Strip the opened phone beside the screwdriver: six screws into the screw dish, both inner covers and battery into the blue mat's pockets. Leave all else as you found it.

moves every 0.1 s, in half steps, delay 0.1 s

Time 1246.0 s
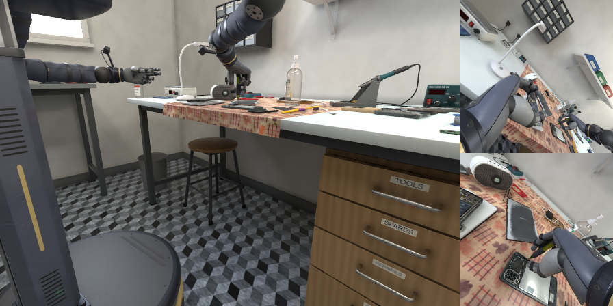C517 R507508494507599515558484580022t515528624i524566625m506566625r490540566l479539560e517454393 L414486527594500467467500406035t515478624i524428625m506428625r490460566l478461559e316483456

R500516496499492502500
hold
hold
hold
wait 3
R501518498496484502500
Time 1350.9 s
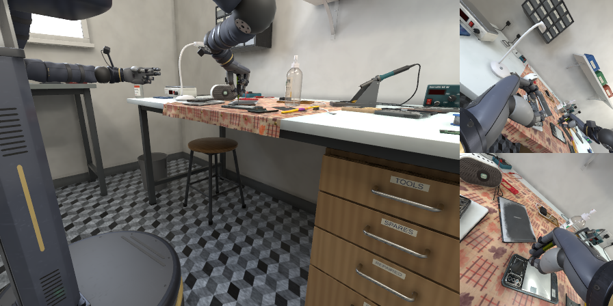C517 R507508495510598514568482571003t515537624i524555626m506555625r490543556l478542551e512460395 L414486527594500467467500406035t515478624i524428625m506428625r490460566l478461559e316483455

R502520494498456503500t500507497m500496498
R502520494496458502500t500507498
R503520495497458501500t501508497e522468481
R503520495496456502500t501512496i498493498m500493497
R502520494496456502500t501514495i498493497m500492496
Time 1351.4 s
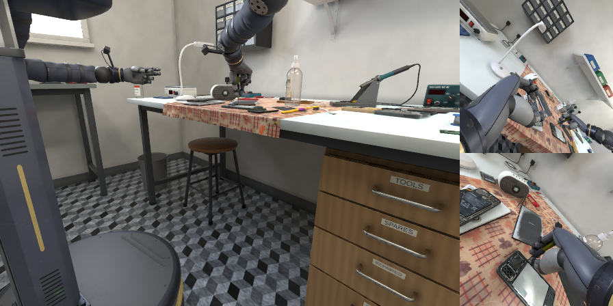C517 R507508495504598517534482592004t515537624i524555625m506556625r489543556l478542551e518453387 L414486527594500467467500406035t515478624i524428625m506428625r490460566l478461559e316483455

R502520494496458502500t501515495i498492497
R503520495496458502500t502514495
R503520495496458502500
R502520494498458503500i498493497
R503520495497462501500
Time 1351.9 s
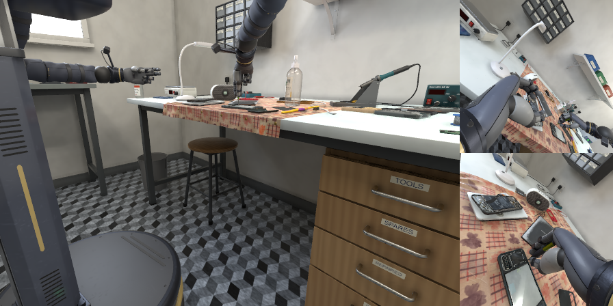C517 R507508494497598517495483598003t515537624i524555625m506556625r489543556l478542551e524441388 L414486527594500467467500406035t515478624i524428625m506428625r490460566l478461559e316483455

R505520496497466501500t502513496e501492517
R503520495497462501500e492520509
R503520495497458501500
R502520497497458501500
R502520497497460501500t501512496i498493498m500493497
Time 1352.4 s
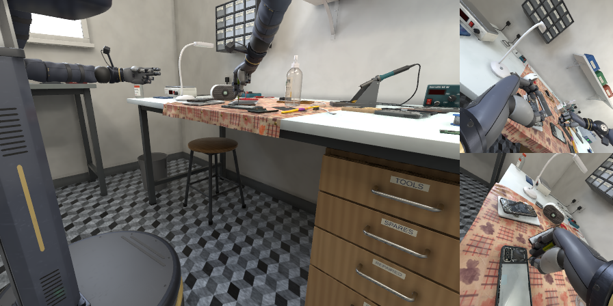C517 R508508494492598515460483590003t515537624i524555625m506555625r489543556l478542551e524438392 L414486527594500467467500406035t515478624i524428625m506428625r490460566l478461559e316483455

R502520497497464501500
R501520498497468501500t500511496m500494497
R502520497497474501500t500510497i499494498
R502520497497478501500t500508497i499495498m500495497
R502520497497480501500t500507498m500495498
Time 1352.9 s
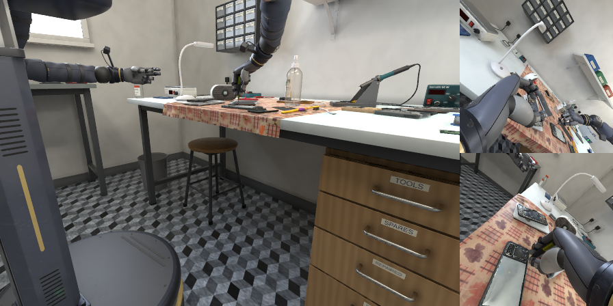C517 R508508495487598512436482575003t515537624i524555626m506556625r489543556l478542551e521443398 L414486527594500467467500406035t515478624i524428625m506428625r490460566l478461559e316483455

R500520496497486501500i499497499m500496498
R499520497497492501500t501508498i498496499m499495498
Rt501509497
hold
Rt501508497i499496498m500496498
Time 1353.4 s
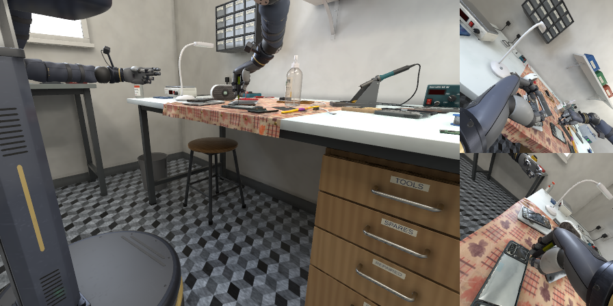C517 R508508495486598511430482569004t515536624i524555626m506555625r489543556l478542551e520444402 L414486527594500467467500406035t515478624i524428625m506428625r490460566l478461559e316483455

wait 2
Rt501508498
Rt500503500i500499500m500499500
Rt500499500i500501500m500501500
Rt500498500i500502500m500502500
Rt500497500i500504500m500504500
Rt500496500i500504500m500504500
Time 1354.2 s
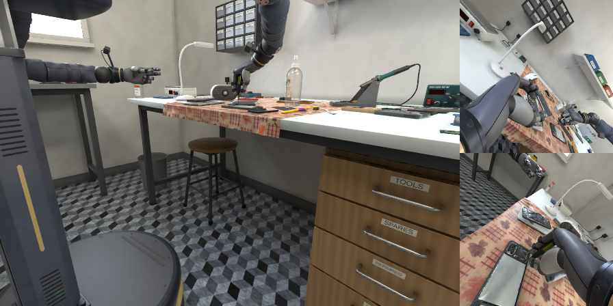C517 R508508495486598511430482569008t515534624i524557625m506557625r489543556l478542551e520444402 L414486527594500467467500406035t515478624i524428625m506428625r490460566l478461559e316483455

Rt500493500i500509500m500508500r500498504l501498502
Rt500495500r500499504l501497503
Rr500498507l500499504
Rl500499503
R502520494497502498500r500500504
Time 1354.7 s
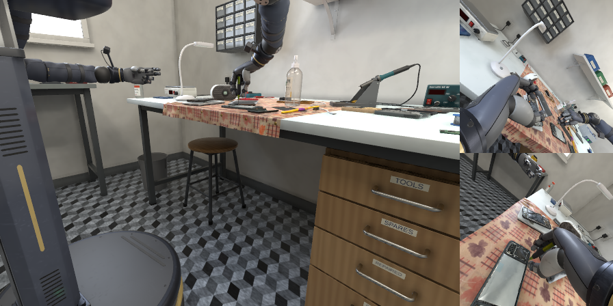C517 R508508495486598511430482569023t515528624i524566625m506565625r490541561l478540555e520444402 L414486527594500467467500406035t515478624i524428625m506428625r490460566l478461559e316483455

R500520496497520498500r500500502l501500502
R500520496498538499500r500500502l501500502e514492464
R500520493497546501500
R500520493497552501500r500500502l500500502e518472464
R499520494497552501500e519462479
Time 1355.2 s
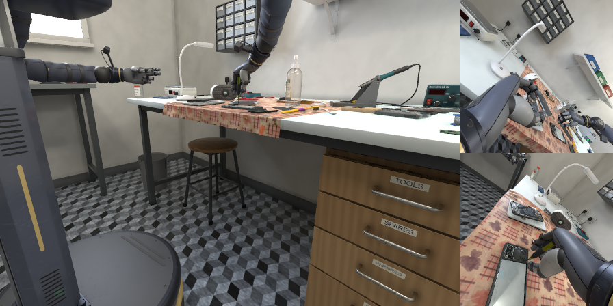C517 R508508495490599514452483586023t515527624i524566625m506566625r490541565l479539558e522441395 L414486527594500467467500406035t515478624i524428625m506428625r490460566l478461559e316483455

R497520493497546501500l500500502e514462493
R497520493497538501500e508476495
R497520493497532501500e500504488
R496520495497532501500e493534481
R496520495497534501500e485558476
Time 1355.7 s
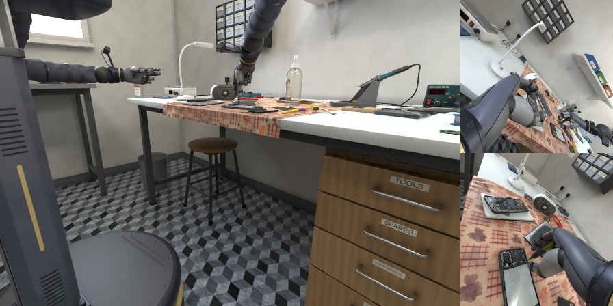C517 R507508495496599517488483598023t515527624i524566625m506566625r490541566l478539560e526434391 L414486528594500467467500406035t515478624i524428625m506428625r490460566l478461559e316483455

R498522496497546501500e472578473
R500522496497560501500
R500520496498570499500
R501520498498578499500
R499520502497584501500e452566541
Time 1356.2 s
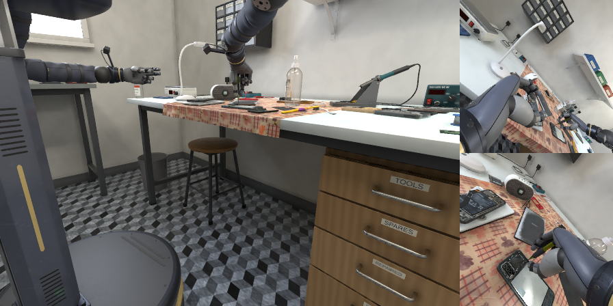C517 R507508494504598517538483591023t515527624i524566625m506566625r490541566l478539560e519451387 L414486527594500467467500406035t515478624i524428625m506428625r490460566l478461559e316483455

R497520501497584501500e449558557
R497520501497584501500e445552567
R498520499497584501500e440544575
R498520499497578501500e439534573
R498520499497562501500
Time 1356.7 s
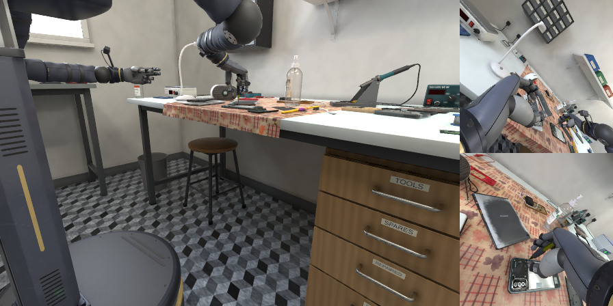C517 R507508495514598510591483538023t515527624i524566625m506566625r490541566l478539560e506465402 L414486528594500467467500406035t515478624i524428625m506428625r490460566l478461559e316483456

R498520499496542500500
R499520497496520500500
R502520497497506501500
hold
hold
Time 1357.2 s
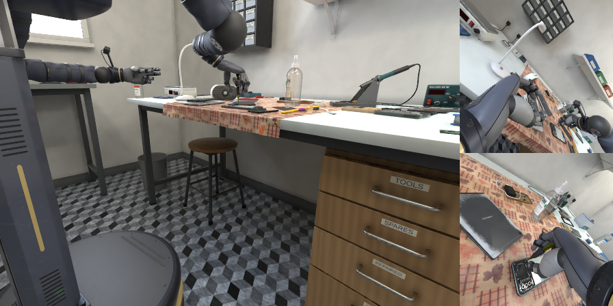C517 R506508495517598506598482513023t515527624i524566625m506566625r490541566l478539560e498468412 L414486527594500467467500406035t515478624i524428625m506428625r490460566l478461559e316483455

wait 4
Rt500505500i500495500m501495500
hold
Rt500505500i500495500m500495500
Rt500504500i500494500m500495500
Rt500504500i500495500m500495500
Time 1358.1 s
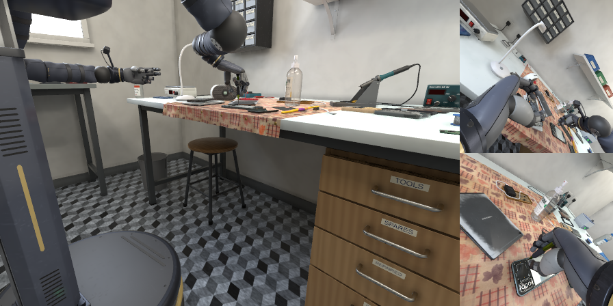C517 R506508495517598506598482513014t515532624i524561625m507561625r490541566l478539560e498468412 L414486527594500467467500406035t515478624i524428625m506428625r490460566l478461559e316483455

Rt500504500i500495500
Rt500501499i499499499m500499499
Rt501508497i499496498m499496497r500500498l501500499
Rt502515494i498493497m499492496r500500497l501500497
Rt502518494i498491497m499491496
R499518497498498503500m500493497r500500497l501500497
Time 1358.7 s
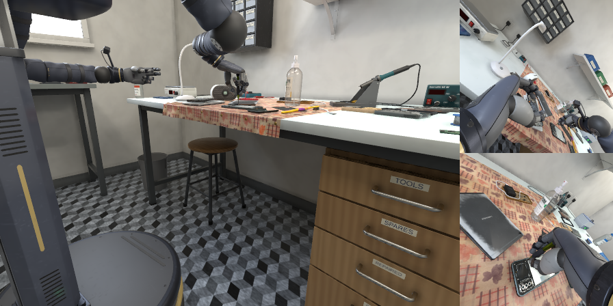C517 R507508495517598506598482513005t515537623i524557625m506556624r490541565l479539559e498468412 L414486528594500467467500406035t515478624i524428625m506428625r490460566l478461559e316483455

R500518496498492503500i498490497r500500497l501501497
R502520497497486501500t501516494i498490496m500493497
R502520497497482501500r500500497l500500498
R500518496499478502500l500500498
R502520494499474502500
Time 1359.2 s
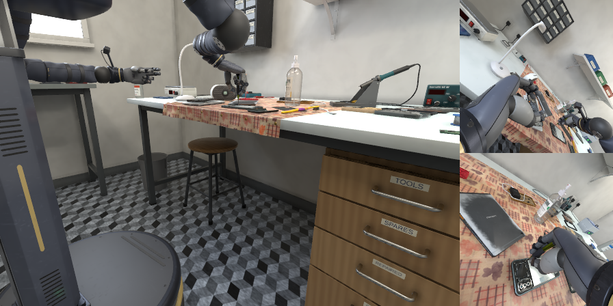C517 R506508495516598507596482522003t515538624i524556625m506555624r490540561l479540554e500467409 L414486527594500467467500406035t515478624i524428625m506428625r490460566l478461559e316483455

R503520495497468501500r500501497l500501498
R503518495496464502500e528488463
R503520495496462502500e530484460
R503520495499460502500e529484459
R502520494499458502500r500501499l500501499
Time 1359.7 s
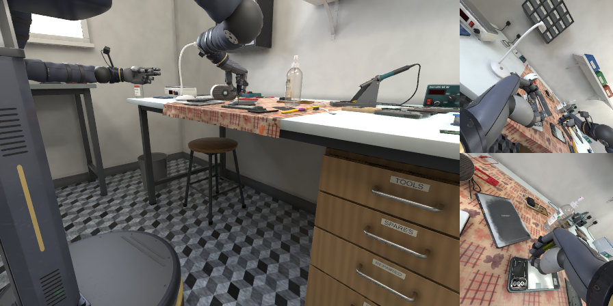C517 R507508495514598511585482550003t515538624i524556625m506555624r490541557l478541552e507464401 L414486528594500467467500406035t515478624i524428625m506428625r490460566l478461559e316483455

R502520494497456501500
R503520495496456502500
R503520495498458503500r500501499
R503520495499458502500
R503520495497458501500
